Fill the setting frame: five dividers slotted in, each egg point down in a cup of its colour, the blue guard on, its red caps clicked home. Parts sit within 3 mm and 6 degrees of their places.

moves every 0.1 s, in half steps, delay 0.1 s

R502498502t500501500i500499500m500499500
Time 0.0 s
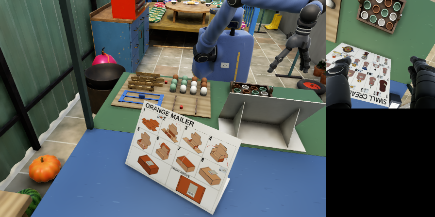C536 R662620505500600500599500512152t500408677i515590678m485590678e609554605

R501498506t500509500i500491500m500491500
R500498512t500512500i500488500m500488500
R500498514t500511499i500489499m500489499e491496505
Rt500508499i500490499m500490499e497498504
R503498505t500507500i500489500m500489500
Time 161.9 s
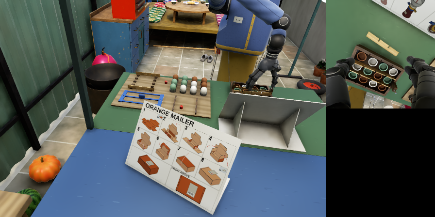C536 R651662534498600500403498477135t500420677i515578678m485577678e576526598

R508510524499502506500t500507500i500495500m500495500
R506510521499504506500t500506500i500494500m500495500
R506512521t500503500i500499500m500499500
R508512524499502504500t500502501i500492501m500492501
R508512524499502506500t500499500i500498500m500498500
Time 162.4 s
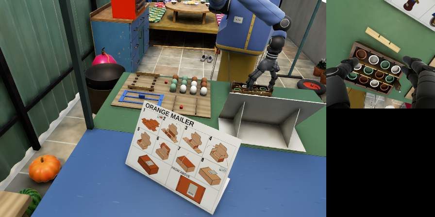C536 R652665539494600498402494479117t500429677i515568678m485568678e578526597

R508512522499504506500t500502500i500497500m500498500
R508512522501504506500t500513500i500492500m500492500
R508512522t500503500i500501500m500501500
R508512522499502504500t500500499i500503500
R506510521499504506500
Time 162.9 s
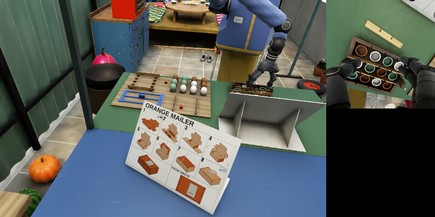C536 R653669545490599498402490482104t500436677i515562678m485563679e582527596

R508510524499504506500
R507508519499502504500t500499500
R505504509
hold
hold
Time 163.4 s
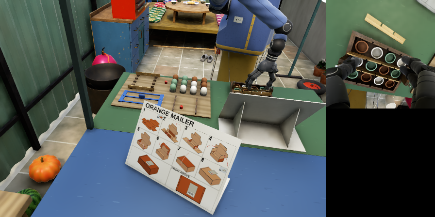C536 R654671549486599498402486484111t500432677i515566678m485566678e584528595

hold
hold
R494506501
R488512500e496506497
R492516501
R500512502
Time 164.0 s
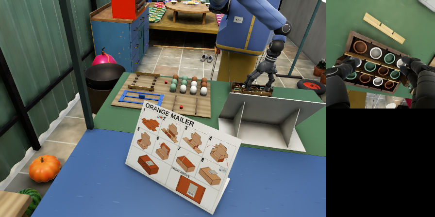C536 R652673549486599498402486484112t500432677i515566678m485566678e584528595

R502512502
R502510500
R502510502
R502510502
R502510502
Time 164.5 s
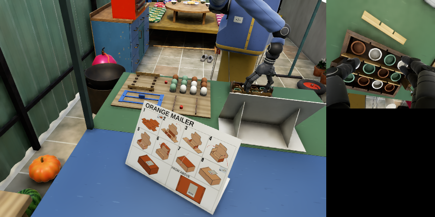C536 R652677549486599498402486484112t500432677i515566678m485566678e584530594

R502510500
R502508500
R502506500
hold
hold
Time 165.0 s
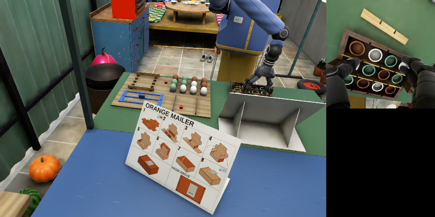C536 R652679549486599498402486484112t500432677i515566678m485566678e584532593

hold
R500484500
R496468497
R481458478
R463462457
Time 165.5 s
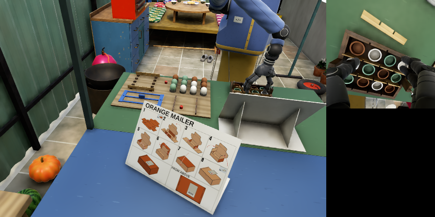C536 R652677549486599498402486484112t500432677i515566678m485566678e583530594

R444478435
R436498426
R439528430
R451554445
R475570469
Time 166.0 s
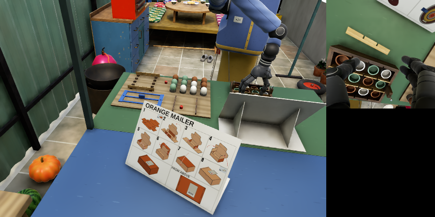C536 R638674533487599498402487484112t500432677i515566678m485566678e578531595

R494570491
R502556502e509540483
R504538503
R501518496
R499506492
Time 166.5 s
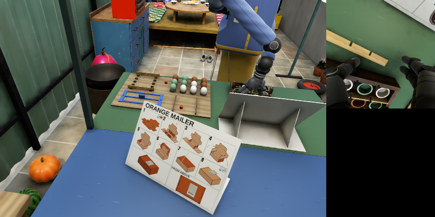C536 R635690528486599498402486484112t500432677i515566678m485566678e579542590

R498498487
R498498486
R497498481e503516494
R498498479e497524493
R496498479e493530493
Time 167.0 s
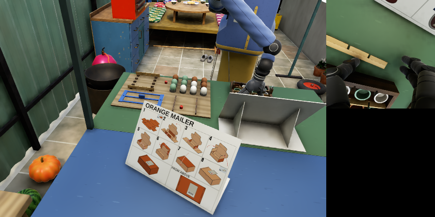C536 R634691524487599498402486484112t500432677i515566678m485566678e579544589

R493498481e493528493
R497498483e499522494
R498498487
hold
hold
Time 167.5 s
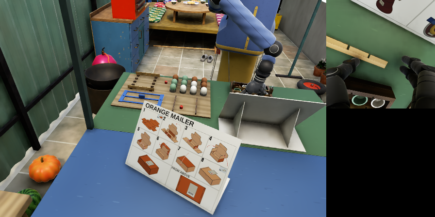C536 R632691519487599498402487484112t500432677i515566678m485566678e578548589

hold
R504486501t500509500i500492500m500493500
R506474501500504500500t500513500i500488500m500489500
R512472500500516500500i500488500m500489500
R514482500500526500500t500507500i500488500m500489500
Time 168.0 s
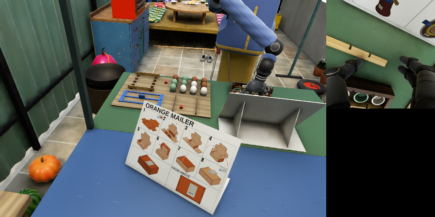C536 R633687519487599498402487489091t500443677i515556678m485557678e579546589

R516490499500534498500i500488497m500489498
R514492498501538496500t500504500i500488492m500488494
R510494500500540498500t500506500i500488487m500488488
R510494500498538498500t500511493i500488485m500487484
R510494500498538498500t500512489i500489490m500489488
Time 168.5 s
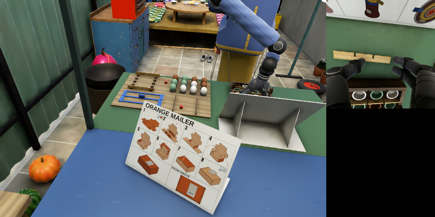C536 R636685519489599502403489522063t500451675i515537665m485538667e578550588

R510496500498540498500t500512485i500496494m500491493
R510498500498540498500t500512487i500498498m500497498
R508498499498540498500i500497499m500497499
R508496499498540498500t500506497i500497500
R508498501498540498500t500499506i500496499m500496499
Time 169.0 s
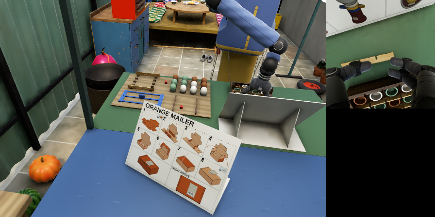C536 R639685519493600504417491555039t500468658i515530660m485529660e575556588

R508498501498538498500t500493505i500499500m500499500
R508498499498538498500t500499499
R508498501498540498500t500502496
R510500502498540498500
R508500501498538498500t500503498e498512498
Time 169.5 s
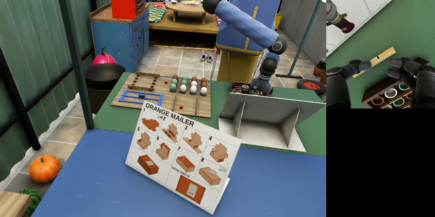C536 R640685519496600505439494579039t500467659i515528660m485528660e572560587

R510498500498538500500t500503499e506488501
R510498500498540500500t500502500e504492501
R510498500496540499500
R508500501496540499500
R508500501498538500500
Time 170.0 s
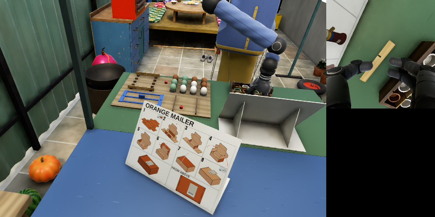C536 R642685518499600503470496595036t500470659i515528660m485528660e571560588

R510502500498538498500
R510502500498540500500
R512502500496540499500
R514502500496536501500e504502499
R514504500498530502500e517486497
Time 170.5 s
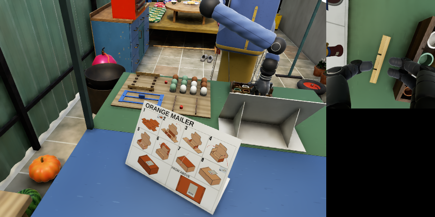C536 R645687518500600501509499600036t500470659i515528660m485528660e569565588

R514502500498526500500e519488495
R516504499498518500500e511506496
R514506500500510500500
R510504500500504500500
hold
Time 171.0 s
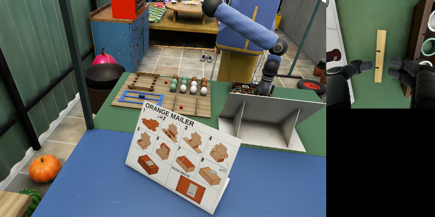C536 R648688518500600500523500597036t500470659i515528660m485528660e572564587

hold
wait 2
R504508501
R506522499
R506534499
R504538499
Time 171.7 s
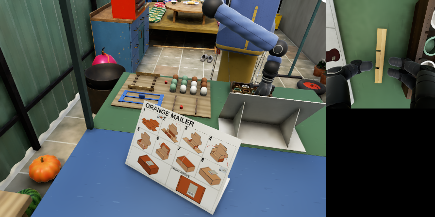C536 R648690518500600500523500597036t500470659i515528660m485528660e572566586

R502532500
R502522500
hold
R504502503
hold
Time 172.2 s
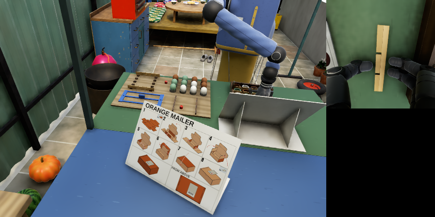C536 R648698517500600500523500597036t500470659i515528660m485528660e573571585

hold
R502500500
hold
R502502500
Ri500500501
Rm500501501
hold
Rt500504500i500496501m500497501
Rt500505500m500495500
Ri500495500
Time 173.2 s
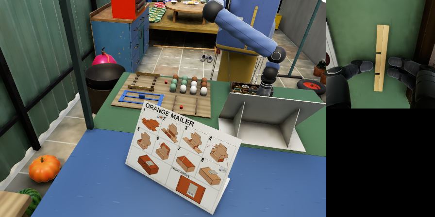C536 R649698517500600500523500597033t500472659i515527660m485527660e573571585

Rt500503500i500495500m500495500
Rt500502500i500495500m500495500
R502500502t500502500
Rt500503500i500496500m500496500
Rt500503500i500496500m500496500
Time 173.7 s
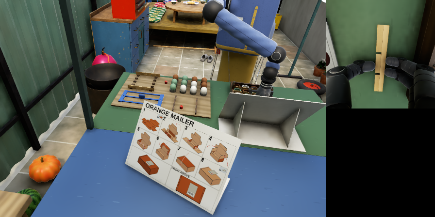C536 R648698517500600500523500597021t500476658i515520659m485520660e573571585

Rt500504501i500496501m500496501
Rt500504501i500496501m500496501
Rt500500499i500501500m500500499
Rt500502498i500499498m500498498
hold
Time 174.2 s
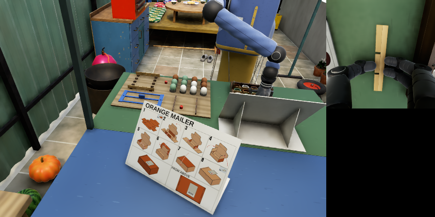C536 R648698517500600500523500597018t500478659i515518660m485518660e573571585

Rt500503499i500497499m500497499
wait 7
R502498502
R502494502
R502490500
R502484500t500504498
R502474502
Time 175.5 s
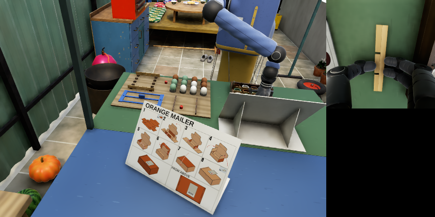C536 R648697517500600500523500597017t500478659i515517659m485517660e573571586

R502462502t500505498i500497499m500496499
R502440500
R502422502
R499420506500488500500e498444510
R494430509500474500500
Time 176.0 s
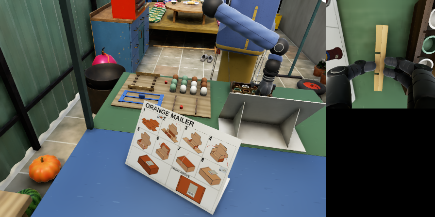C536 R649685517500600500523500597017t500478659i515517660m485517660e572563587

R492448513502464500500
R491462515502462500500
R491474519500462502500
R488478522500462502500
R485480526500462500500
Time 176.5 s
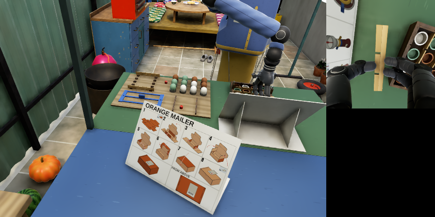C536 R646673520500600500494500600017t500478659i515517660m485517660e569551590

R483484527502462500500
R483490529502462500500
R483492527500462500500
R481496527500462500500
R481498529502460500500
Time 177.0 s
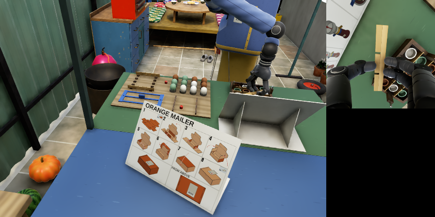C536 R641670527500600500460500592017t500478659i515517660m485517660e564544594

R483498529502460500500
R483498529500462500500
R483498529500462500500e481480515
R483498529500462500500
R483498527500462500500
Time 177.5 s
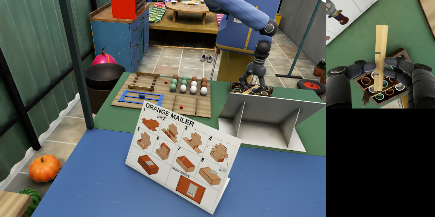C536 R636670534500600500430500572017t500478659i515517660m485517660e558539598

R483500527500462500500
R483498529502462500500
R483498529502462500500
R483498527500464500500
R483498527500466500500
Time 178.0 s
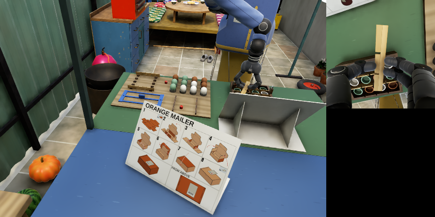C536 R630670542500600500410500544017t500478659i515517660m485517660e554534602

R483498525500470500500
R485498526500476500500
R486498524500484500500
R488498522500492500500e488492512
R493498515502496500500
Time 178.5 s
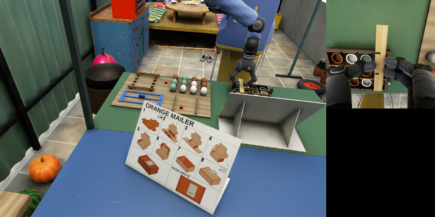C536 R625670549500600500402501520017t500478659i515517660m485517660e548530607

hold
R502498500
hold
hold
hold
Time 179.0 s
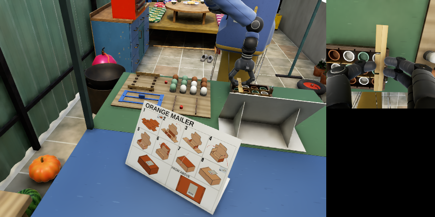C536 R624670550500600501402500519017t500478659i515517660m485517660e548530607

hold
R504506503498500502500
R504516503
R502528502500502500500
R502536502500502500500
R502542502
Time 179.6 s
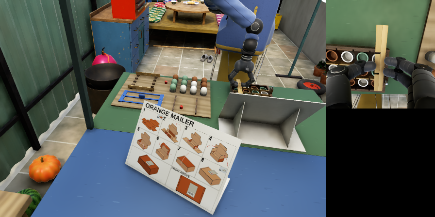C536 R624673550500600500402500519017t500478659i515517660m485517660e548532606

R504544503
R502540500
R502532500
R502522502
R502514502
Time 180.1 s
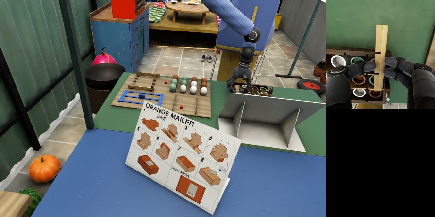C536 R624684550500600500402500520017t500478659i515517660m485517660e548539603

R502506500
hold
hold
Rt500503499i500498500m500498499
Rt500499500i500499500m500499500
Rt500498500i500502500m500502500
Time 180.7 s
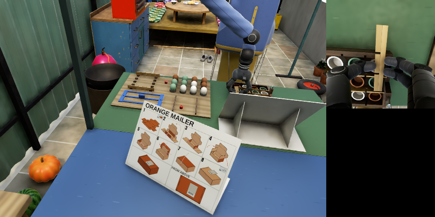C536 R624686550500600500402500520017t500478659i515517660m485517660e548541602

Rt500497500i500503500m500503500
Rt500496500i500505500m500505500
Rt500493500i500509500m500509500
Rt500495499
hold
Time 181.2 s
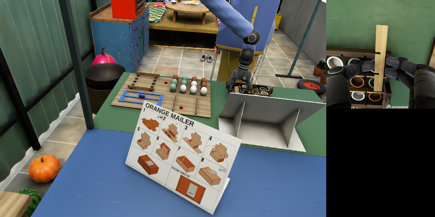C536 R624687550500600500402500520029t500472659i515524660m485524660e548541602

hold
Rt500501500
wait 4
R502496500
R502494500
R502488500
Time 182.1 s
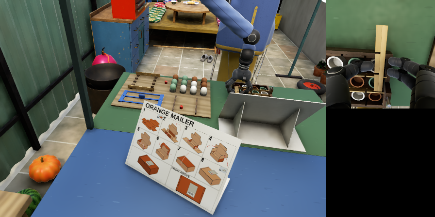C536 R624686550500600500402500520033t500471658i515527660m485527660e548541602

R504480503
R504468503
R504456503
R502446500e500464514
R502440500
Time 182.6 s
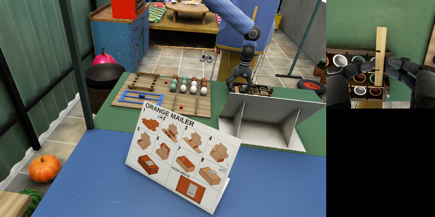C536 R624680550500600499402500520033t500471658i515527660m485527660e548537604

R502436500
R504440503
R504448501
R502464500
R502478500
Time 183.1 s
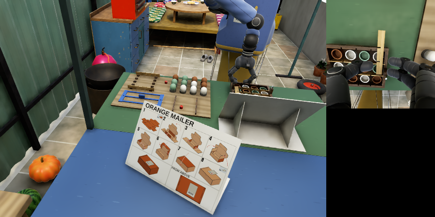C536 R624665550500600499402500520033t500471658i515527660m485527660e547526609

R502488500
hold
hold
hold
Rt500497503i500503503m500503503
Rt500486512i500516513m500516513
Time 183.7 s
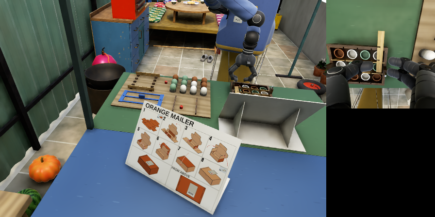C536 R624663550500600500402500520034t500471659i515528660m485528661e547525610

Rt500463520i500539519m500539519
Rt500451516i500548515m500548515
Rt500456507i500542506m500542506
Rt500475500
Rt500486497i500514498m500515498
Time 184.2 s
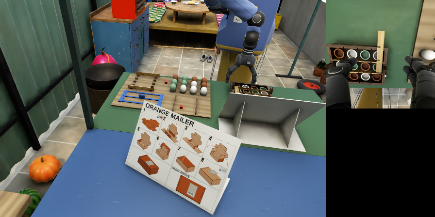C536 R624663550500600500402500520140t500417679i515581680m485580680e547525610

hold
Ri500504499
R502498498t500510500i500491500m500491500
R499498496t500512500i500488500m500488500
R495496495498500498500t500512500i500489500m500489500
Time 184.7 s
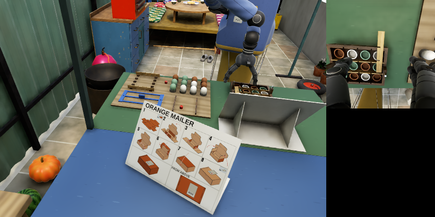C536 R624663550500600500402500520147t500415677i515584679m485585679e547525610

R493496495499500496500t500508499i500490499m500490499
R493496495499500494500t500506500i500489500m500489500
R495498495499500494500t500505500i500489500m500489500
R497496493497500493500t500506500i500489500m500489500
R497496493497500491500t500507500i500489500m500489500
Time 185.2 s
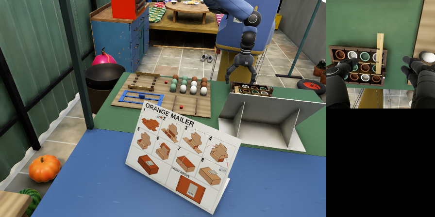C536 R622663548504600499402505520118t500427677i515567678m485568678e543527612

R495496495498500489500t500507500i500489500m500489500
R493496495498500487500t500508500i500489500m500489500
R495496495496500487500t500508500i500489500m500489500
R495498495496500487500t500509500i500488500m500488500
R494498497497500485500t500509500i500488500m500488500
